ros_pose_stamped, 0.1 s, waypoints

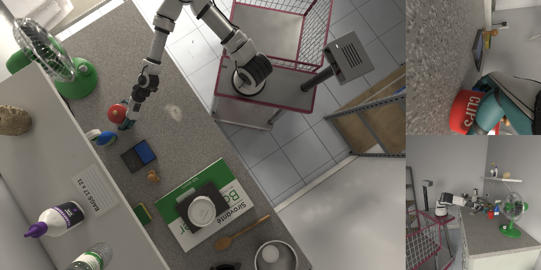R 575 -665 35, 22 -78 -59, 96 28 0, 96, tips 15 -18 119, 21 112 121, 4 112 122, -13 113 118. Camera 675 -255 1131, -7 -2 -100, -20 98 0
pose: {position: {x: 0.5750, y: -0.6654, z: 0.0351}, orientation: {x: 0.537, y: 0.711, z: -0.273, w: 0.364}}
gripper: {position: 0.0960}
thumb: {thumb_x: 0.0151, thumb_y: -0.0179, thumb_z: 0.1194}
index: {index_x: 0.0211, index_y: 0.1120, index_z: 0.1209}
middle: {middle_x: 0.0039, middle_y: 0.1124, middle_z: 0.1220}
ring: {ring_x: -0.0127, ring_y: 0.1133, ring_z: 0.1182}

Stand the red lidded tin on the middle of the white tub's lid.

pose: {position: {x: 0.5751, y: -0.6643, z: 0.0358}, orientation: {x: 0.537, y: 0.711, z: -0.273, w: 0.364}}
gripper: {position: 0.0907}
thumb: {thumb_x: 0.0151, thumb_y: -0.0057, thumb_z: 0.1246}
index: {index_x: 0.0211, index_y: 0.0978, index_z: 0.1255}
middle: {middle_x: 0.0039, middle_y: 0.0977, middle_z: 0.1256}
ring: {ring_x: -0.0127, ring_y: 0.0984, ring_z: 0.1217}
